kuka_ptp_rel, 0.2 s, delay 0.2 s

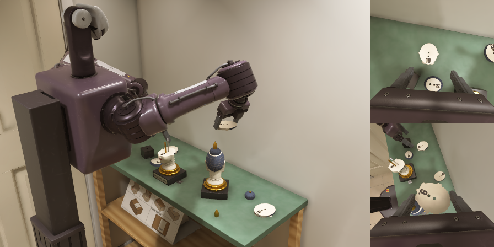R joints 117 38 -123 91 -43 32 -105, 574 -101 277, 10 49 -87, 98 -19 0, 83. L joints 100 54 -125 109 -48 -25 -35, 524 258 111, 43 5 -90, 10 -99 0, 89. Torso joints 784. Base. Camera -513 -1117 948, 60 69 -41, 75 -66 -3

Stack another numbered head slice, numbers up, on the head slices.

R: PTP_REL {A1 -1.60, A2 -5.76, A3 1.05, A4 0.93, A5 1.44, A6 0.14, A7 -2.03}
R: GRIP(77.8)
L: PTP_REL {A1 -4.64, A2 -1.94, A3 1.48, A4 -5.84, A5 3.92, A6 -0.17, A7 -2.89}
SET_torso({t1 1.3})
